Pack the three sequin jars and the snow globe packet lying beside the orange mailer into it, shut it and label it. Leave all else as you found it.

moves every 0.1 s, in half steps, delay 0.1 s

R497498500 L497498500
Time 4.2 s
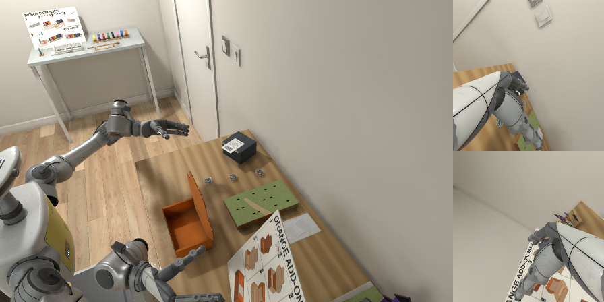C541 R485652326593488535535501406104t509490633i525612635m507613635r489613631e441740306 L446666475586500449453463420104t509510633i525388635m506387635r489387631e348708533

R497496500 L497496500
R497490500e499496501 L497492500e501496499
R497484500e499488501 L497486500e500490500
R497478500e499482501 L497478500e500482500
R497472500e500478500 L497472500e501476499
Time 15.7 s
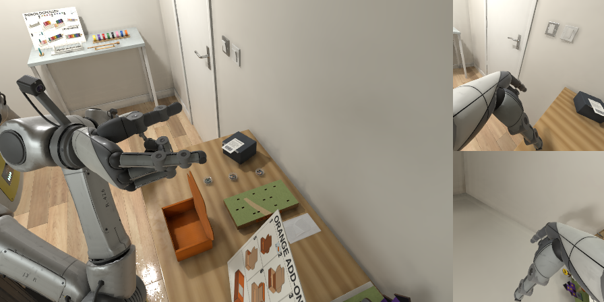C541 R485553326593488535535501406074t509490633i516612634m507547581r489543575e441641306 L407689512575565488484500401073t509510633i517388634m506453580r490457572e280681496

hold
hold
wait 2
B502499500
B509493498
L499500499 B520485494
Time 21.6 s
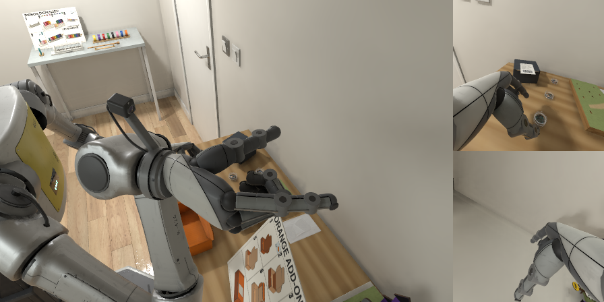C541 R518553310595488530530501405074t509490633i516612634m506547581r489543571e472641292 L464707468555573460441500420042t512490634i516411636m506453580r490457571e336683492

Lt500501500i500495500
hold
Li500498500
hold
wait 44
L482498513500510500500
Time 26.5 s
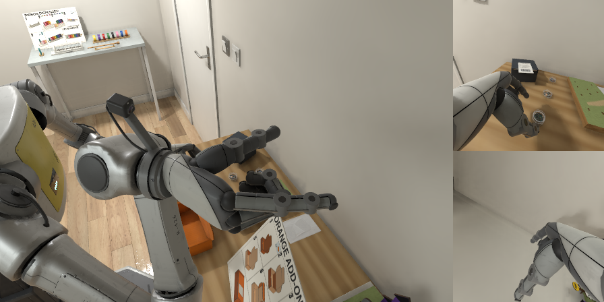C541 R518553310595488530530501405074t509490633i516612634m506547581r489543571e472641292 L464708468554573459440500420041t512488634i516410636m506452580r489457571e336683492

L464498529500520500500
L447498541500526500500e451430575
L443500545499530499500
L453500538497526500500
L467498526499518501500
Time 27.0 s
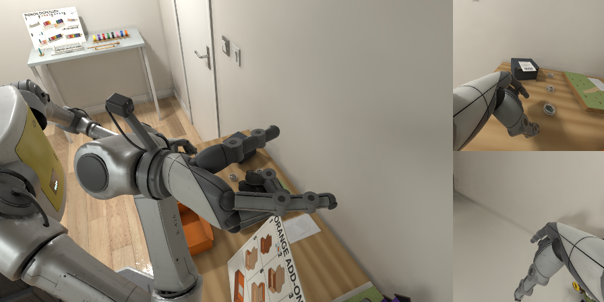C541 R517553310595488530530501405074t509490633i516612634m506547581r489543571e472641292 L453708476545573449425501434041t512488634i516410636m506452580r489457571e326670506

L482496513
hold
hold
hold
hold
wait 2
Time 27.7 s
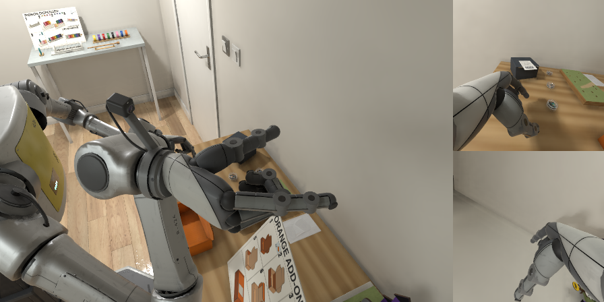C541 R518553310595488530530501405074t509490633i516612634m506547581r489543571e472641292 L450707478542573446421500438041t512488634i516410636m506452580r489457571e323662511

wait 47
L482500513
L464500529
L450498541
L444500544
L454500536
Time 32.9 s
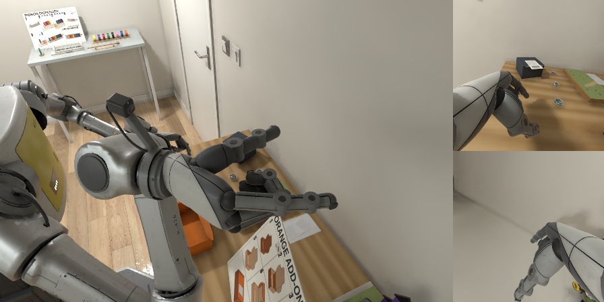C541 R518553310595488530530501405074t509490633i516612634m506547581r489543571e472641292 L442708485542573446421500438041t512488634i516410636m506452580r489457571e316658513

L469500526
L485500513
hold
L499498499
hold
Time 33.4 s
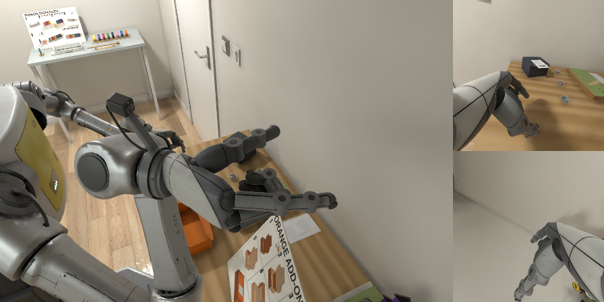C541 R518553310595488530530501405074t509490633i516612634m506547581r489543571e472641292 L436708490542573446421500438041t512488634i516410636m506452580r489457571e310652514

hold
hold
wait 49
L479498510500492500500
L459498522500482500500
L444500529501474499500
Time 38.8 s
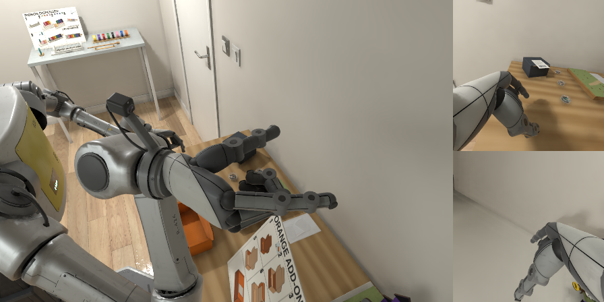C541 R518553310595488530530501405074t509490633i516612634m506547581r489543571e472641292 L435708491543573447423500437041t512488634i516410636m506452580r489457571e308652513

L438500532501470499500e432518446
L447500529500474500500e445512456
L465500519500482500500e465512467
L483500509e483510481
Le496504493
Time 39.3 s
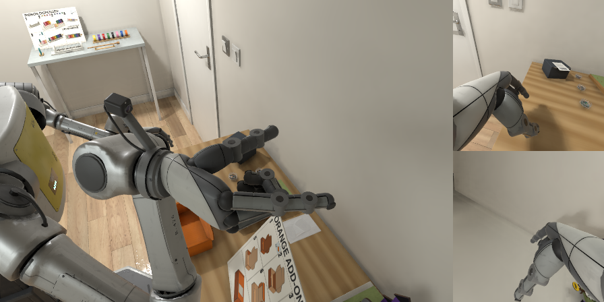C541 R517553310595488530530501405074t509490633i516612634m506547581r489543571e472641292 L422708499553573458438500421041t512488634i516410636m506452580r489457571e293656501

hold
hold
hold
hold
hold
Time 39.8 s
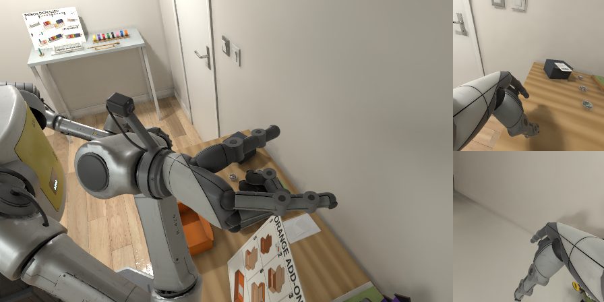C541 R518553310595488530530501405074t509490633i516612634m506547581r489543571e472641292 L422708499554573459439500421041t512488634i516410636m506452580r489457571e292656500

hold
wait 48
L479500507
L458500518
L443498528
L437498531
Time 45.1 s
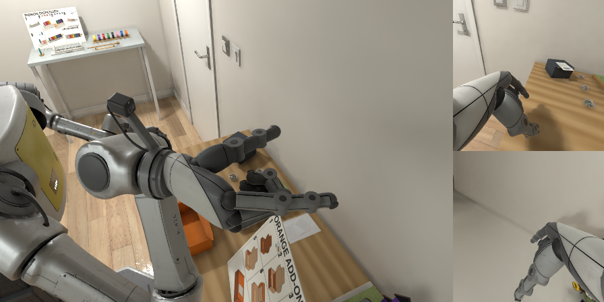C541 R518553310595488530530501405074t509490633i516612634m506547581r489543571e472641292 L417708501554574459439500421041t512488634i516410636m506452580r489457571e288653499

L448498525
L465500516
L482500507
hold
hold
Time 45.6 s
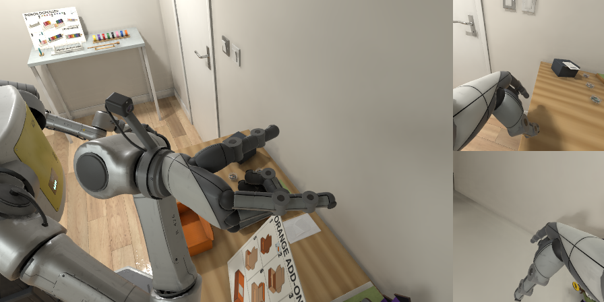C541 R517553310595488530530501405074t509490633i516612634m506547581r489543571e472641292 L406708507554573458439500421041t512488634i516410636m506452580r489457571e280646497

hold
L497498500
hold
hold
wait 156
L524498484500502500500e521512512
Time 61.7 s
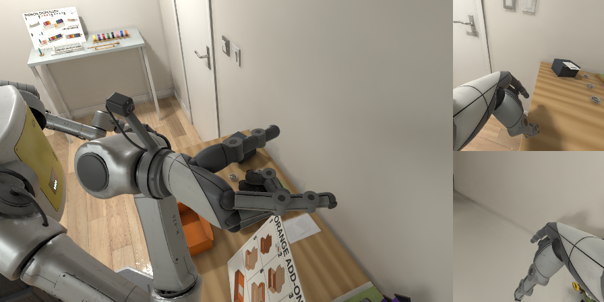C541 R518553310595488530530501405074t509490633i516612634m506547581r489543571e472641292 L406708507554573459439500421041t512488634i516410636m506452580r489457571e280646497

L550498468500506500500e541524523
L571498455500508500500e560532530
L582498446500510500500e574538532
L589498442500512500500e584540531
L589496442500512500500e588540527
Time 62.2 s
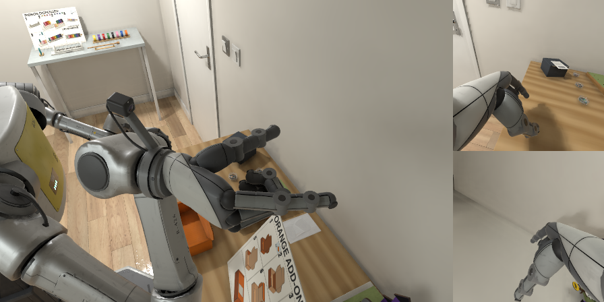C541 R518553310595488530530501405074t509490633i516612634m506547581r489543571e472641292 L423708496551573455434500425041t512488634i516410636m506452580r489457571e292653503

L588496443500512500500e592538522
L588498443500512500500e597538518
L588496443500512500500e598536514
L588496443500512500500e601532508
L587496445501512499500e599528504
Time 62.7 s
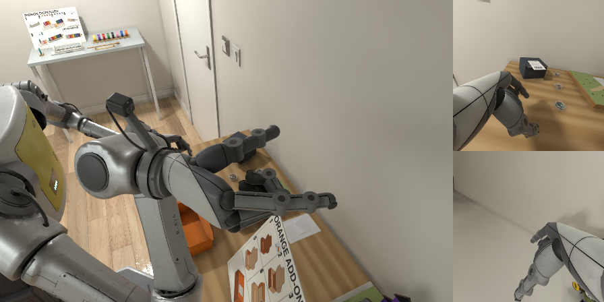C541 R518553310595488530530501405074t509490633i516612634m506547581r489543571e472641292 L448708481546573449426500433041t512488634i516410636m506452580r489457571e317664508

L581498447500510500500
L563498461500508500500
L542496474500506500500
L518498487
hold
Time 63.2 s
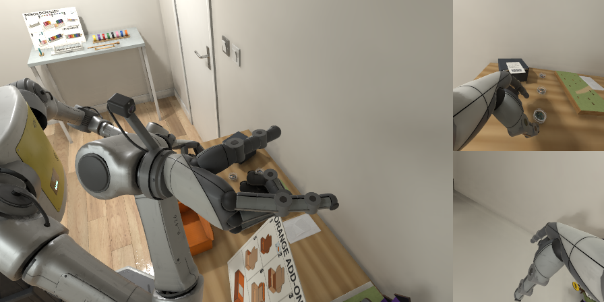C541 R518553310595488530530501405074t509490633i516612634m506547581r489543571e472641292 L465708470541573446421500439041t512488634i516410636m506452580r489457571e338670507

hold
hold
hold
hold
hold
hold
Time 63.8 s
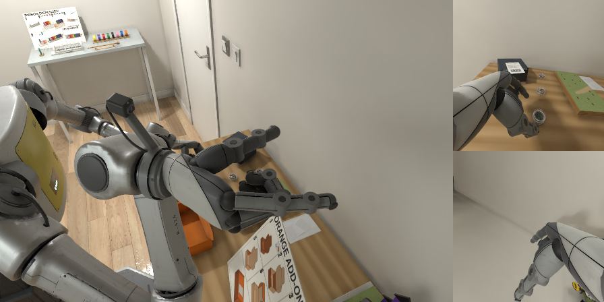C541 R518553310595488530530501405074t509490633i516612634m506547581r489543571e472641292 L465708470542573446421500439041t512488634i516410636m506452580r489457571e339670507

hold
L499498501
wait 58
L508514494
L520530485
L522536483
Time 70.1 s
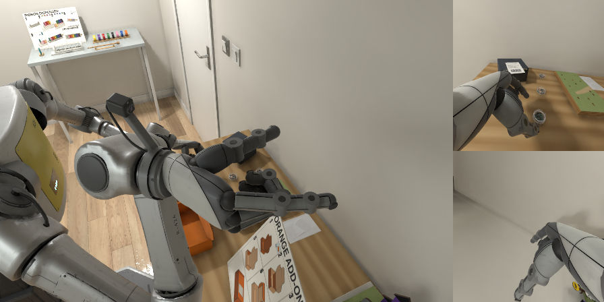C541 R518553310595488530530501405074t509490633i516612634m506547581r489543571e472641292 L466709469542573446421500439041t512488634i516410636m506452580r489457571e340671507

L518534484
L514530486
L511528486
L510524487
L505520489
